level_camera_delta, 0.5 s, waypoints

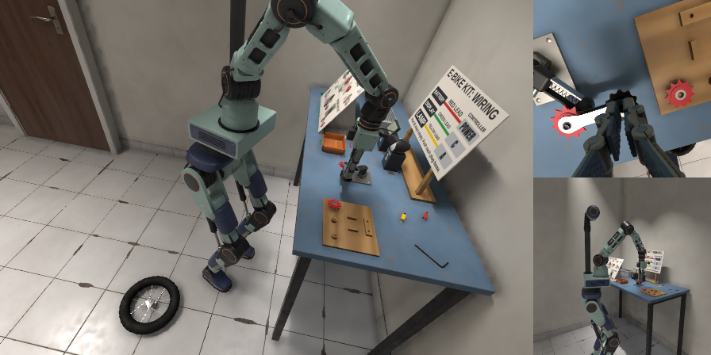R 346 559 696, -1 100 0, -22 -1 -98, 6. Base. Camera 662, 7 66 75, 99 -11 0

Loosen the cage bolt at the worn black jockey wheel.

R502501499500494499514 B500500500
